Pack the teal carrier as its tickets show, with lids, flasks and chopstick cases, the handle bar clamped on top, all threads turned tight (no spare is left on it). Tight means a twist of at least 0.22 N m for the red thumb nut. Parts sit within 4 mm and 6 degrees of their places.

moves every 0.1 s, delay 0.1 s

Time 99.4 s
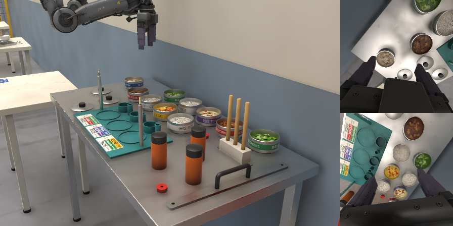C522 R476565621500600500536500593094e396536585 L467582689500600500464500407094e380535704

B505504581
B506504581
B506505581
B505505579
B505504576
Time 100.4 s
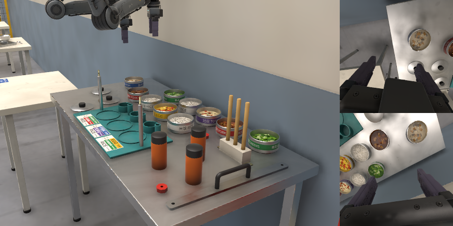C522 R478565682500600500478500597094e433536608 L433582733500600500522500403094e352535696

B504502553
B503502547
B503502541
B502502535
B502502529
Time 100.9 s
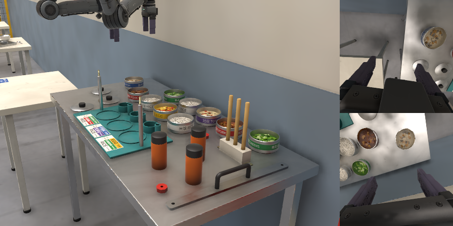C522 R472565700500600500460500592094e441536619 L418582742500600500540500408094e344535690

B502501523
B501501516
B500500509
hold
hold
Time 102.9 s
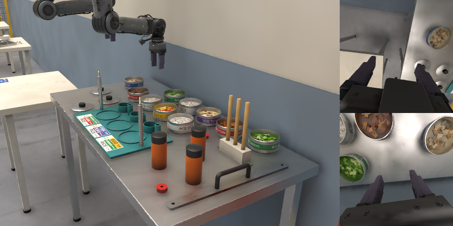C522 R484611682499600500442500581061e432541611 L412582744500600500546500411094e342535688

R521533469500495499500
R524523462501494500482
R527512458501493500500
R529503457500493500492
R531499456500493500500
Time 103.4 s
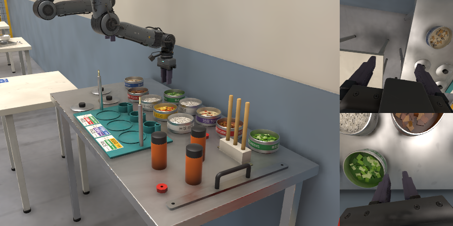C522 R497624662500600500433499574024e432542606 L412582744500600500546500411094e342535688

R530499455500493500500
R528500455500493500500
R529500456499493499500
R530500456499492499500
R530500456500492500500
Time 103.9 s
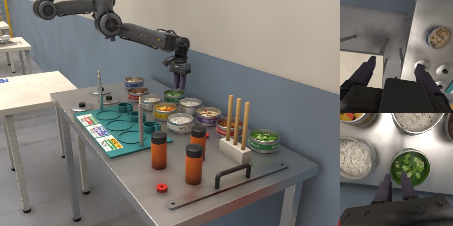C522 R516624635500600500422500562024e438541599 L412582744500600500546500411094e342535688

R530500455500493500500
R529500456500493500500
R528499458500493500500
R526499462500494500500
R519500471500495500500
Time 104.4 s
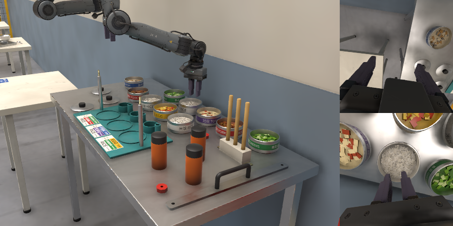C522 R532624611500600500414500551024e450538594 L412582744500600500546500411094e342535688

R512500481
R506500491500499500500
hold
hold
hold
hold
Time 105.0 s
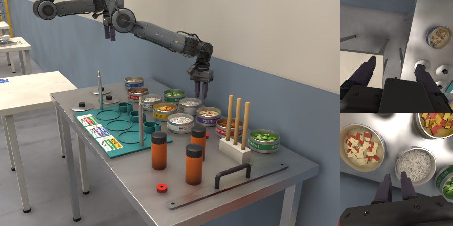C522 R535624606500600500413500549024e453537592 L412582744500600500546500411094e342535688

Re506497490
Re511494484
Re513493484
R500500500500500500500e514491484
Re515490485
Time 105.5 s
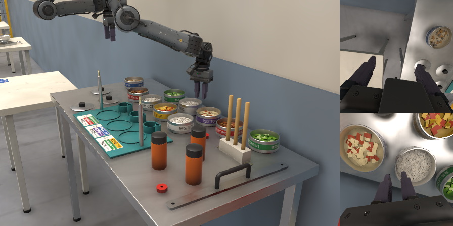C522 R535624606500600500413500549024e459534585 L412582745500600500546500411094e342535688

Re516489485
Re517489486
Re517488487
Re518487488
Re518486489
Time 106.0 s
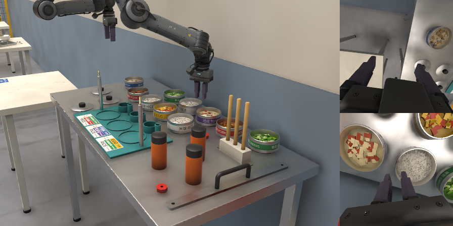C522 R535624606500600500413500549024e466529578 L412582744500600500546500411094e342535688

Re517485491
Re517485492
Re516485493
Re516486494
Re516485495
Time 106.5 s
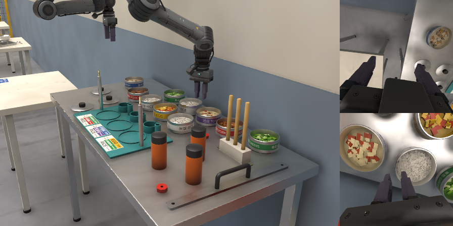C522 R535624606500600500413500549024e475521573 L412582744500600500546500411094e342535688

Re515485496
Re515485498
Re514485499
Re514486500
hold
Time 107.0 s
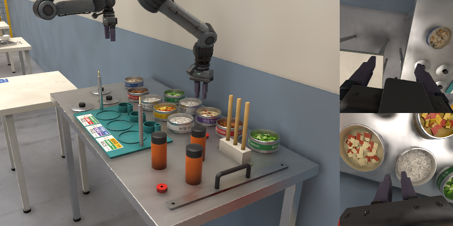C522 R535624606500600500413500549024e485511571 L412582744500600500546500411094e342535688

Re504495500
hold
hold
hold
R500507500
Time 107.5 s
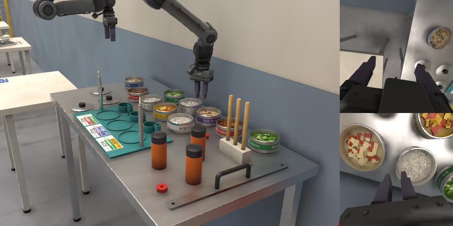C522 R535624606500600500413500549024e486510571 L412582744500600500546500411094e342535688

R500513500
R500517500
R500519500500500500476
R500516500
R500511501
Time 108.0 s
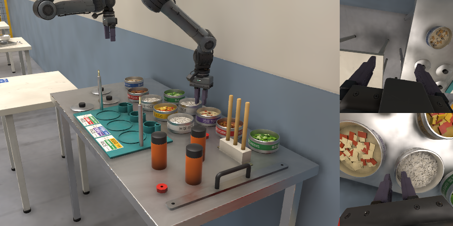C522 R535632606500600500413500549024e486513578 L412582744500600500546500411094e342535688

R501505500
hold
hold
hold
hold
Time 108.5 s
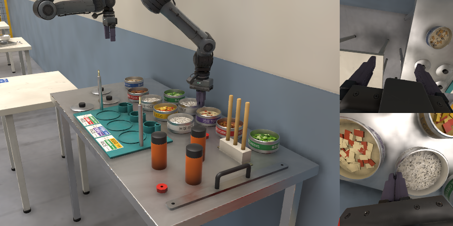C522 R535634606500600500413500549006e486515581 L412582744500600500546500411094e342535688

hold
R500490500
R500477500
R500463499
R499454498500499500500
R495450495500497501500
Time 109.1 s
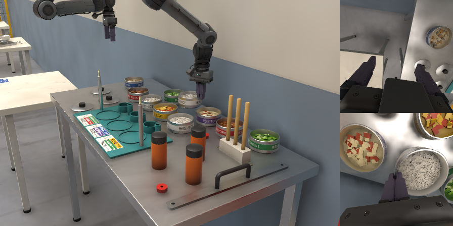C522 R535622606501600499413501549006e486511572 L412582745500600500546500411094e342535688

R491452491501494501500
R483464484501489501500
R474478477500485501500
R471489474500483501500
R471495473500482501500
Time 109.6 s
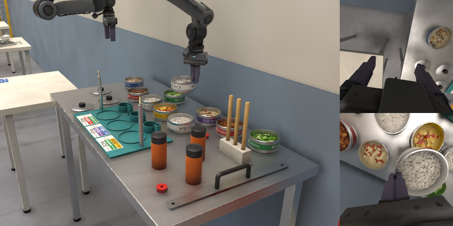C522 R524603596500600499404501527006e481496548 L412582744500600500546500411094e342535688

R470496473500482501500
R470497473500483501500
R471497472501483501500
R471497473501482501500
R471497472500482500500
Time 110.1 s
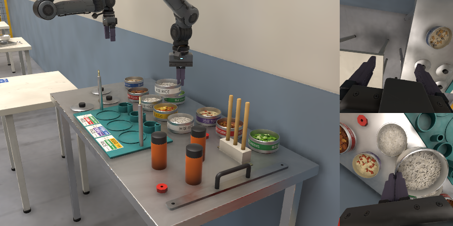C522 R507602580500600500400500493006e474484534 L412582744500600500546500411094e342535688

R470498473500483501500
R470498473500483501500
R471499473500482501500
R471499472500482501500
R471500473500483501500
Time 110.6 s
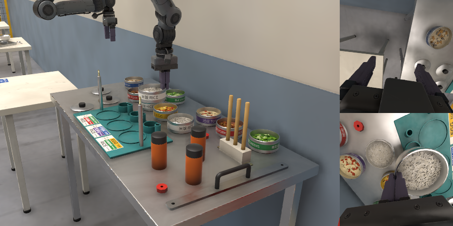C522 R493601567500600500407500463006e470473528 L412582744500600500546500411094e342535688

R470503473499483501500
R471509473499483501500
R474522476500485501500
R479535480500488501500
R483541486500490501500
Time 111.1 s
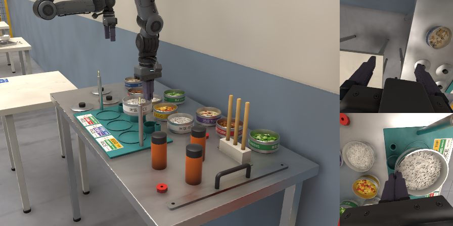C522 R477609553500600500423500436006e467467525 L412582744500600500546500411094e342535688

R487540489499493500500
R492530492499496500500
R496518495499498500500e499518505
R499508497499499500500e502508504
hold
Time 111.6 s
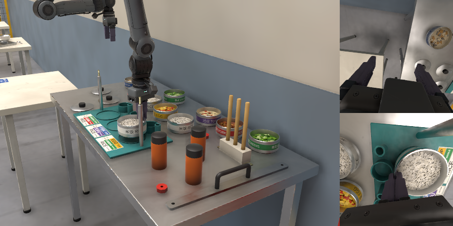C522 R472626548500600500430500428006e465483528 L412582745500600500546500411094e342535688

hold
hold
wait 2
R500502500
R499505501499500501500
R499508501
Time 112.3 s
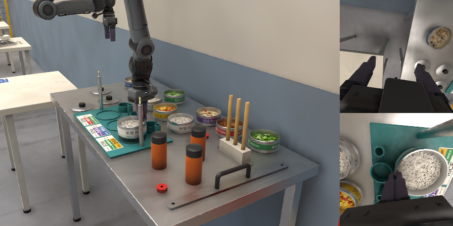C522 R472628548500600500430500428006e465485529 L412582744500600500546500411094e342534688

R500509500
R500507500
R500504499
R500502499
hold
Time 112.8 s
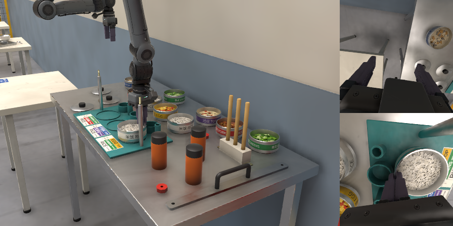C522 R472631548499600499430499428006e464488530 L412582745500600500546500411094e342534688

hold
R500501500500500500517
hold
hold
hold
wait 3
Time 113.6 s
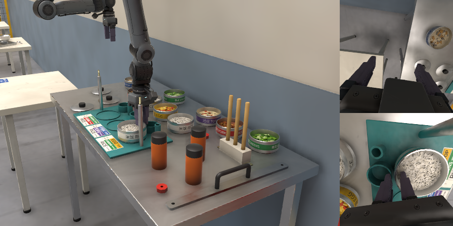C522 R472632548499600499430499428023e464489530 L412582744500600500546500411094e342534688

hold
R500494500
R500483500
R505473502500499500500
R512466507500498500500
R523472515501496500500
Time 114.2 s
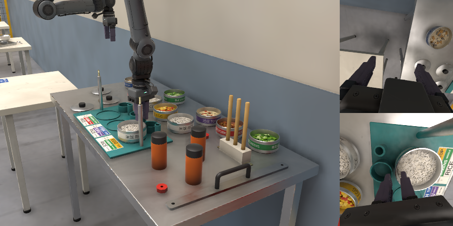C522 R473625548500600499431499428023e465482528 L412582744500600500546500411094e342534688

R535487521501494500500
R543498527500493500500
R544503528500493500500
R544505527500492500500
R544505527500492500500
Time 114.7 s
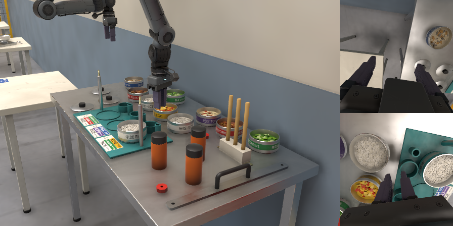C522 R494618562500600500440500420023e471485533 L412582744500600500546500411094e342534688

R543506527500493500500
R539510524500494500500
R531512520500495500500
R521510513500496500500
R511507507
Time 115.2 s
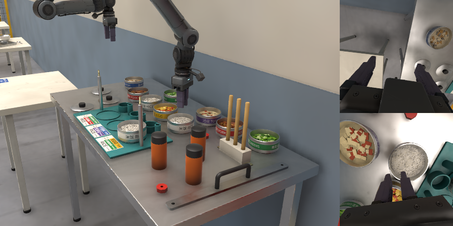C522 R514622574500600501450500414023e476496543 L412582745500600500546500411094e341534688

R504503502
hold
hold
R500500500
R500504500
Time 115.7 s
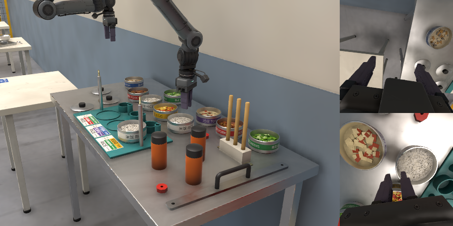C522 R517624576500600500451500413023e478498546 L412582744500600500546500411094e342534688

R501509498
R500515498500500499500
R500519499
R500518499499500500478
R501513500
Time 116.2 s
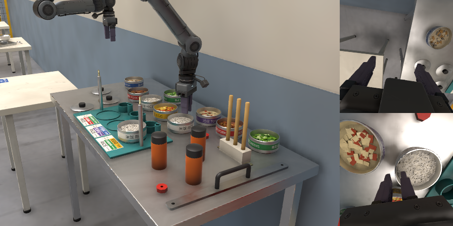C522 R517630575500600500451501413023e477502549 L412582744500600500546500411094e342534688

R500508500
hold
hold
hold
hold
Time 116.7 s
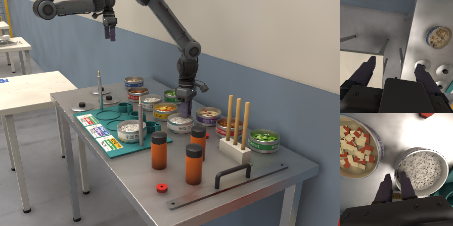C522 R517634575500600500451500413023e477505552 L412582744500600500546500411094e342534688

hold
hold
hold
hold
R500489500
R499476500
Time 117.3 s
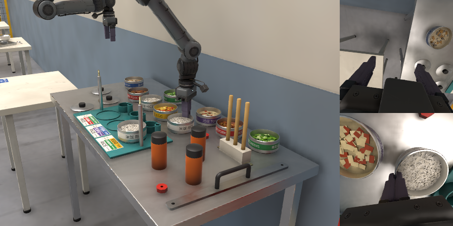C522 R517634575500600500451500413005e477504551 L412582745500600500546500411094e342534688

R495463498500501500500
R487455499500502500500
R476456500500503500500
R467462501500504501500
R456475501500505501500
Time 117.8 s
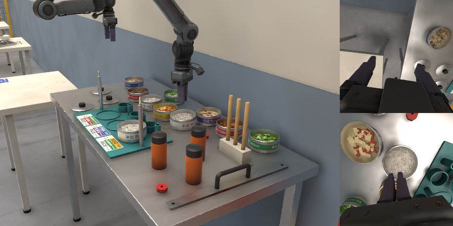C522 R511615575501600500449501414006e475490538 L412582744500600500546500411094e342534688

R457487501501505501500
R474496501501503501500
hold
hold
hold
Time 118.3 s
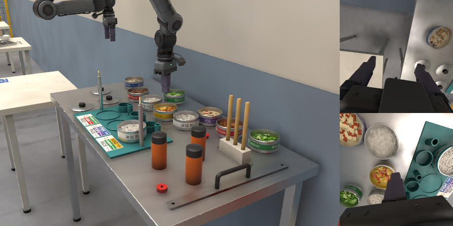C522 R496607575500600500443500418000e472481532 L412582745500600500546500411094e342534688

R508506503500496500510
R518513506500492500521
R528519510500489500500
R535524512500486500521
R538526513500484500500
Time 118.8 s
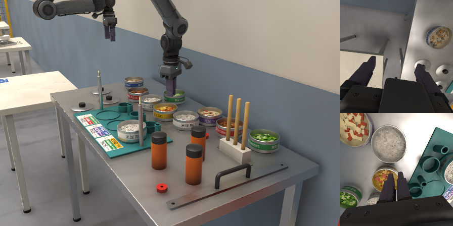C522 R503612578500600500452500412018e474488536 L412582744500600500546500411094e342534688

R535524512499485500500
R526518509499489500500
R517511506500493500500
R509505502
R503502500500499499500
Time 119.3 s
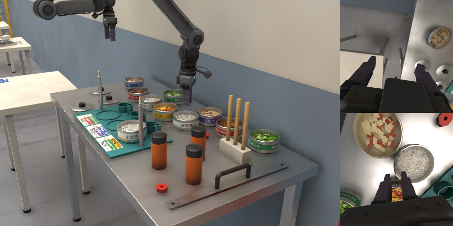C522 R519624583499600500474500403024e480501550 L412582745500600500546500411094e341534688

hold
hold
R500505500
R500512500
R499517501
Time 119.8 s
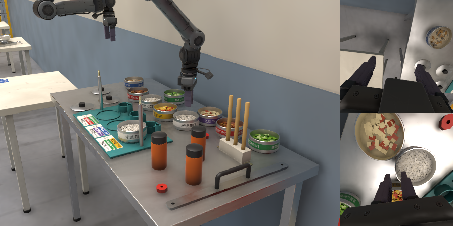C522 R520626583500600500475500403024e480503552 L412582744500600500546500411094e342534688

R500519501500500500476
R500516500
R500510500
R500505499
hold
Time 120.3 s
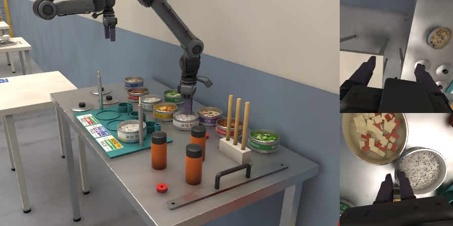C522 R520634584500600500475500403006e479507556 L412582745500600500546500411094e342534688

hold
R499490500
R499477500
R502462499
R501452499
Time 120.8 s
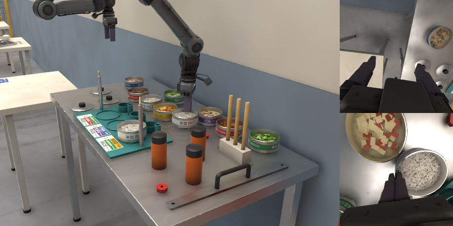C522 R519629584500600500475500403006e479504553 L412582745500600500546500411094e342534688

R492452499500502500500
R480457498500505501500
R464472495499508501500
R454487494499511500500
R448494494500512500500
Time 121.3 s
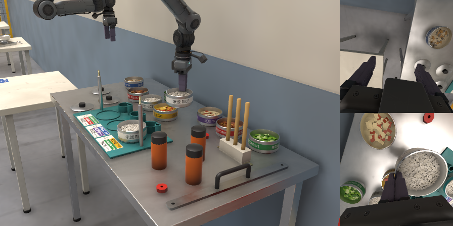C522 R511607582500600500468500405006e476488538 L412582744500600500546500411094e342534688

R448495494500512501500
R449497493500512501500
R448498493500512501500
R447499493499512501500
R449503494499512500500
